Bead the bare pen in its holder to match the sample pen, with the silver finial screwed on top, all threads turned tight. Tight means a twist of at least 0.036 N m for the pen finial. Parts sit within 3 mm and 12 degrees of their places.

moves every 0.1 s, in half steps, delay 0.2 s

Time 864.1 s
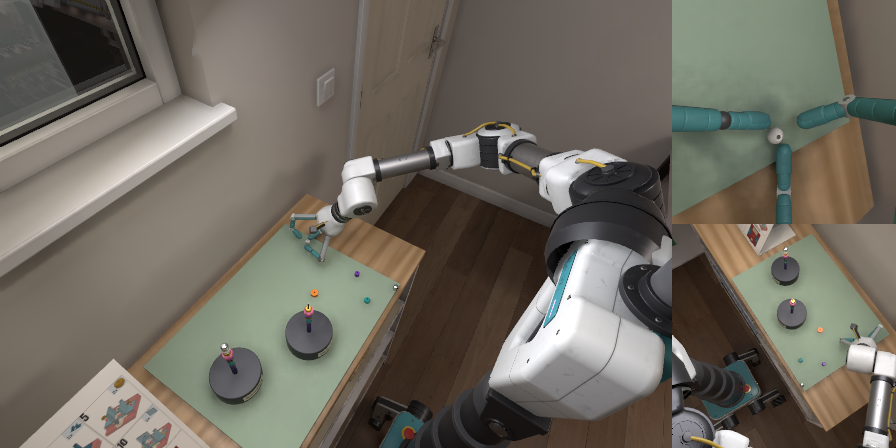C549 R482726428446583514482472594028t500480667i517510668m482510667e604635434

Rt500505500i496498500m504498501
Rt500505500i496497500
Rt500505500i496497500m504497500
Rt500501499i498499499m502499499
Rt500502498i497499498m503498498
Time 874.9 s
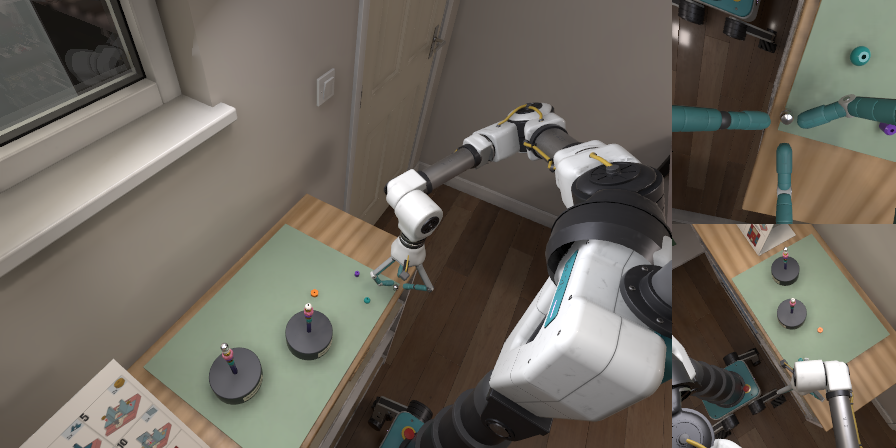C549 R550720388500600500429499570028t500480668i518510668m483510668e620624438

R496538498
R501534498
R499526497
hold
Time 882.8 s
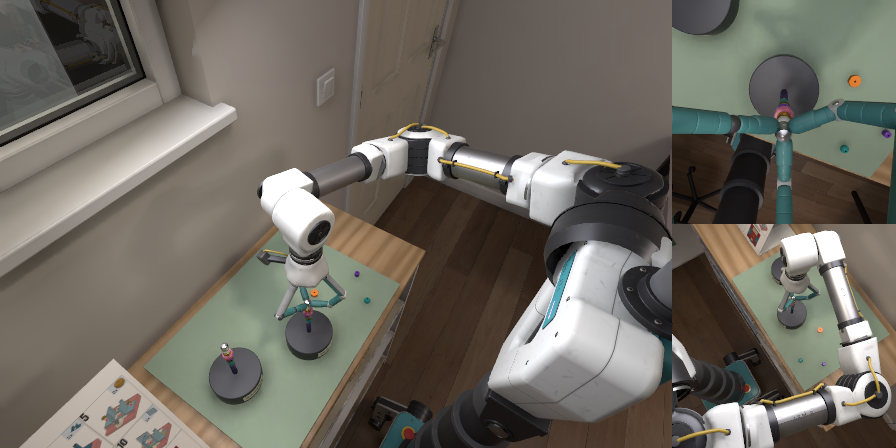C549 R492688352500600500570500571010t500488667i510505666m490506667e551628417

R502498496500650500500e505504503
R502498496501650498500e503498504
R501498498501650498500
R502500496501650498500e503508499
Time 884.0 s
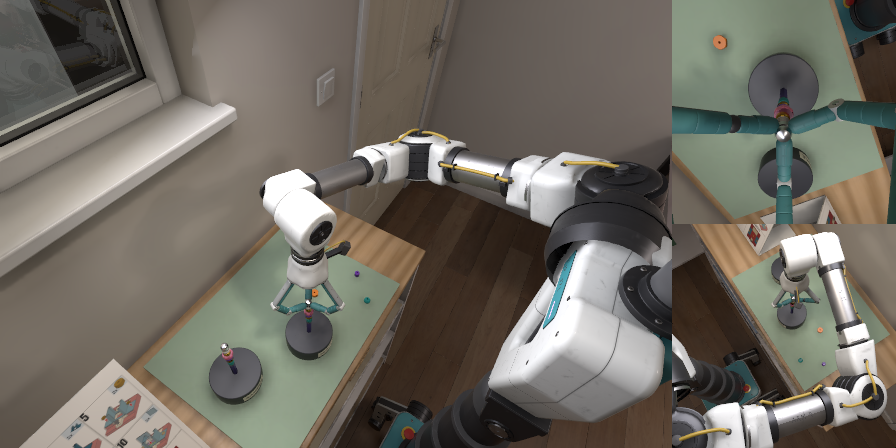C549 R492688351499600499492499400010t500488667i510505666m491506667e552631416

hold
hold
Ri497498499m505495497
hold
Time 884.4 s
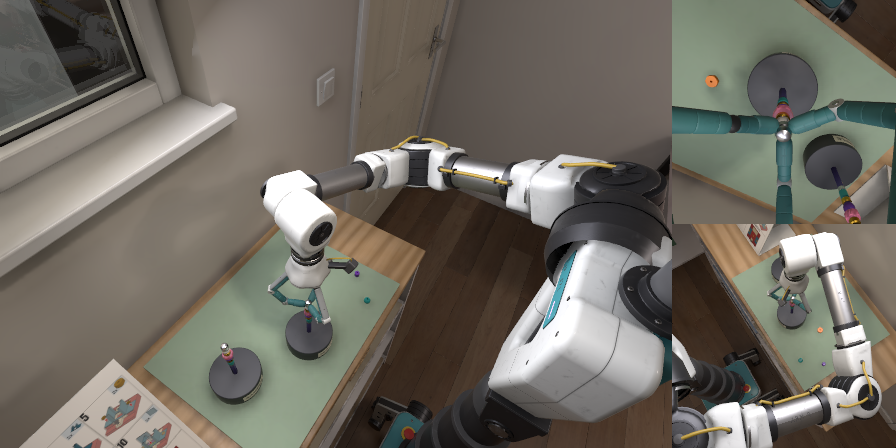C549 R492688351499600499450499414010t500488667i510505666m490506667e552634415

Rt500503498i498498499m504496498
Rt500501499i499499499m501499499
R499500497500492500500t500499500i500501500m500501500
R499500497500456500500t500499500i501501500m499501500
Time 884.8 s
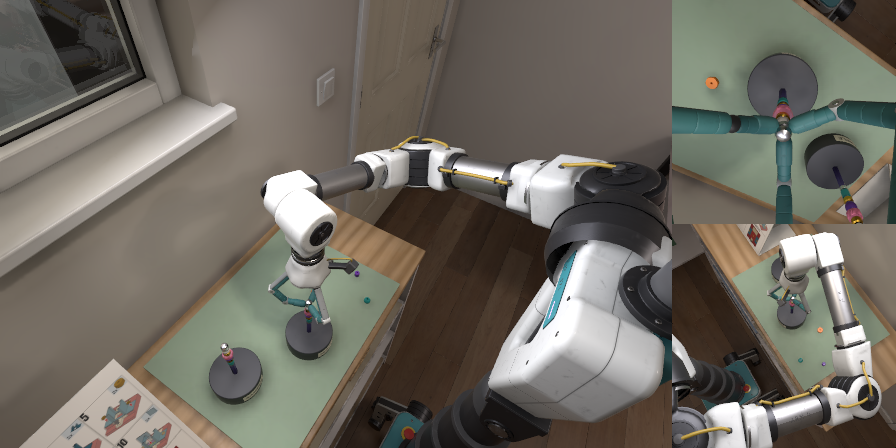C549 R492688351499600499449499414010t500488667i510505667m490506667e552634415

R499500497500416500500t500498500i502501500m498501500
R501498498500384500500t500498500i503501500m498501500
R499498497500368500500t500496500i504502500m495502500
R499498497500360500500m496502500
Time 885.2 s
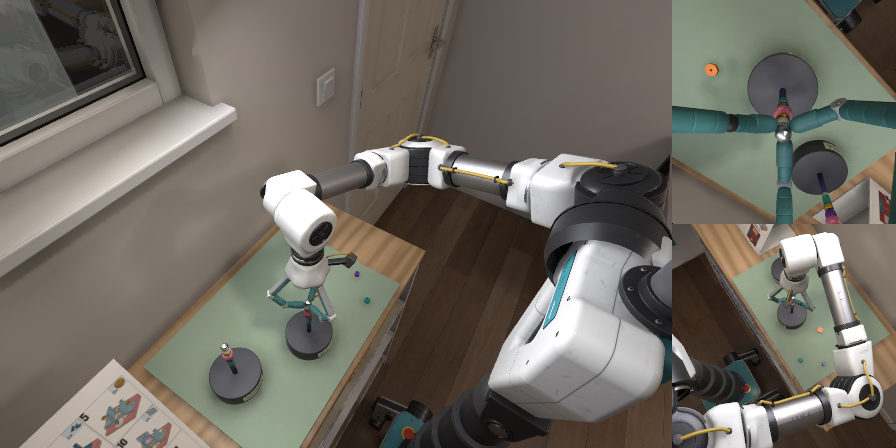C549 R492688351500600499473499404015t500486667i512507667m489507667e552633415

R499498497500358500500
R499498497502358501500t500499500i501501501
R501498498499358502500
R501498498499358502500
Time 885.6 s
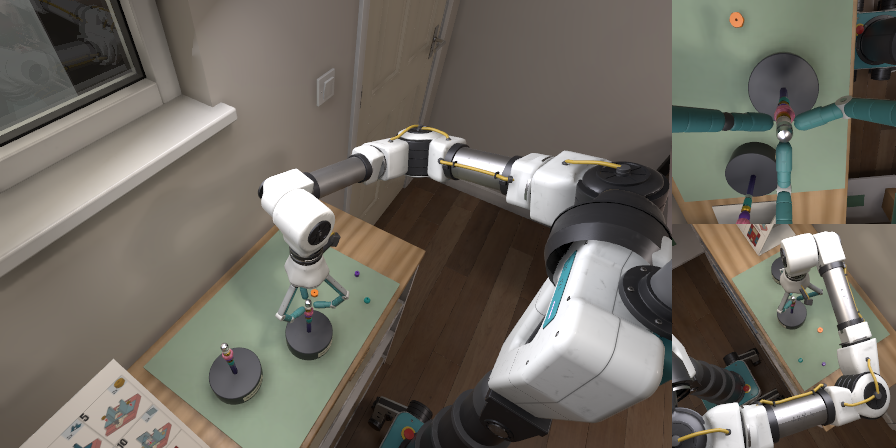C549 R492688351500600499545499411023t500482667i515508667m484509668e551628417

R501498498500356500500
R501496498500356500500
R502498496502356501500
R500498496499358502500
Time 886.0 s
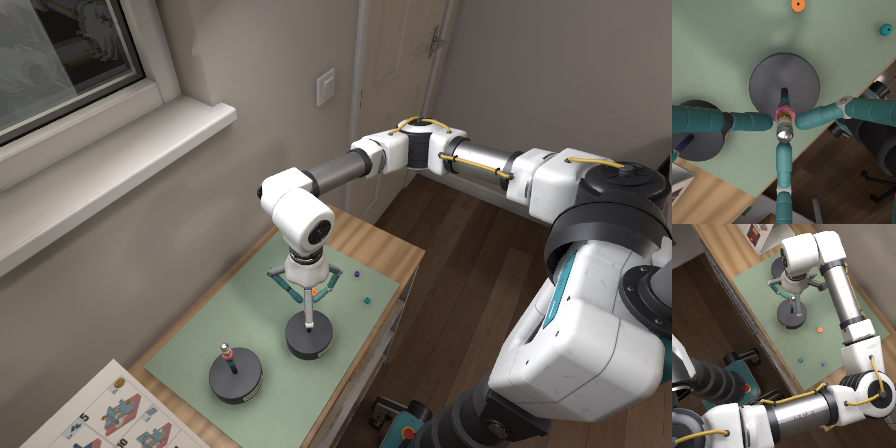C549 R492688351500600499595499468023t500482667i516509668m484509668e550624418

R502498496499358502500
R501498498500358500500
R499498497500358500500
R500498496500358500500
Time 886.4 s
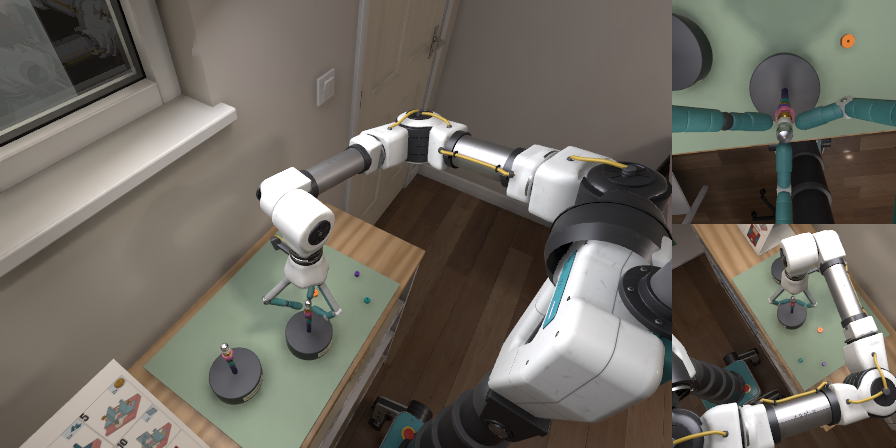C549 R492688351500600499590500543023t500482667i516509668m484509668e549620419

R500498496500358500500
R501498498499358502500
R501498498499356502500
R501498498500356500500
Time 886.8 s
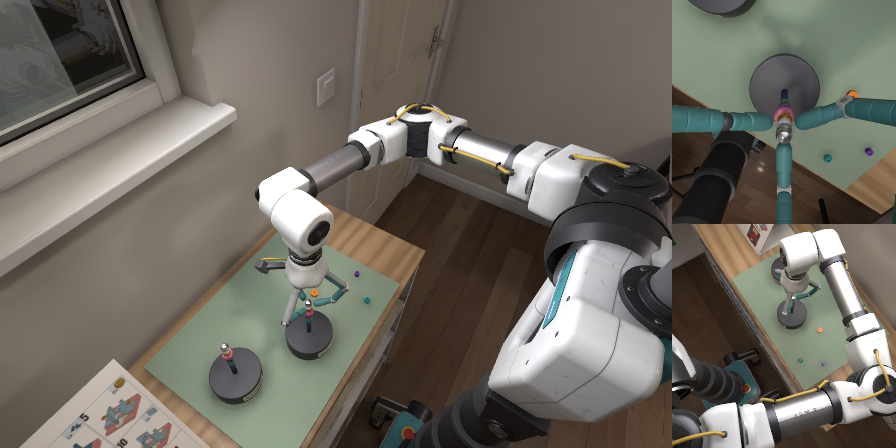C549 R492688351501600500534500594023t500482667i516509668m484509668e549616419

R502498496500356500500t500502500i497499500m502498500
R500498496500358500500t500505500i496498500m504497500
R502498496500358500500i496497500m504498500
R501498498499358502500t500505500i496497500m505498500
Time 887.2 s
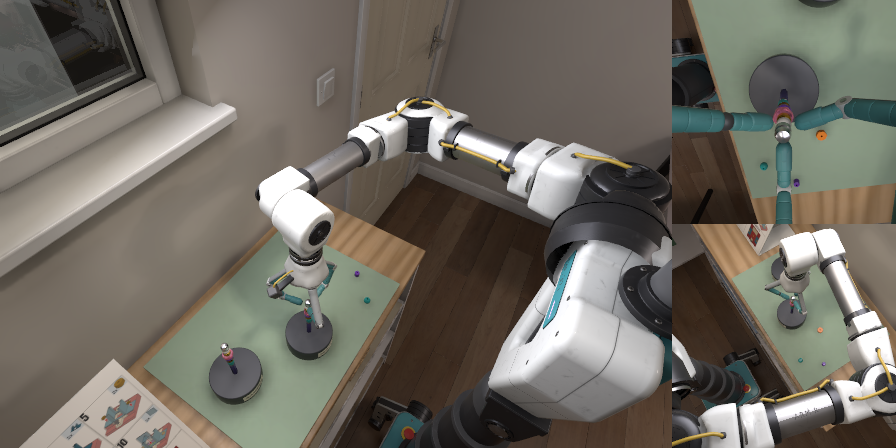C549 R492688351500600500458500591021t500483667i514508668m485508667e548613420

R501498498499372502500t500505500i496497500m504498500
R502498496500444500500t500501500i499500500m501500500
R502498496500526500500t500501499i497498498m503498498
R500498496501594498500t500503497i494497496m506497496
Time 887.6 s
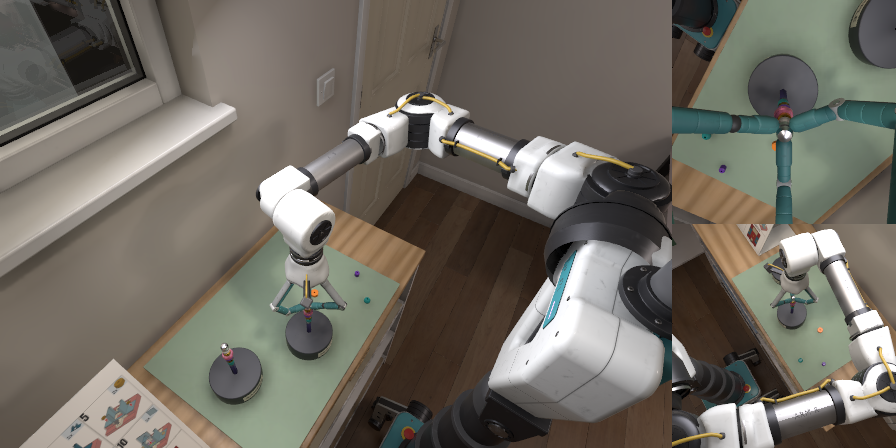C549 R492688351500600500408500540011t500489668i511506668m489506668e548611420

R499500497500626500500m505497496
R501498498501638498500
R501498498500642500500m504498498
R501498498500642500500
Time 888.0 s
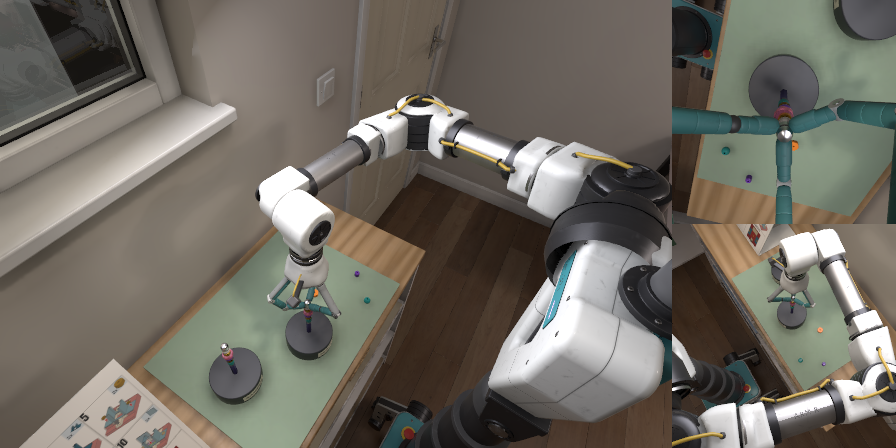C549 R492688351500600500433500575010t500489666i510506667m490506667e548611420

R499498497500642500500
R500498496501642498500
R500498496501644498500
R502498496501644498500
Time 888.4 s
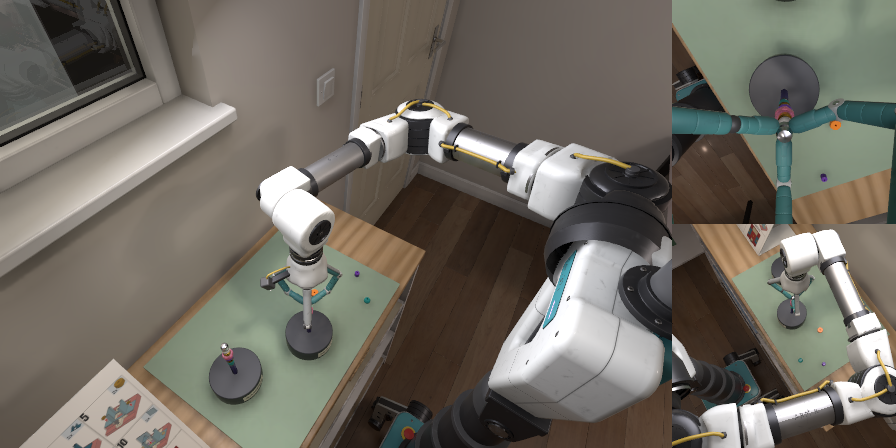C549 R492688351500600499504501600010t500489666i510506667m490506667e549614420

R502498496500644500500
R501498498502642501500
R501498498502642501500
R501498498501642498500
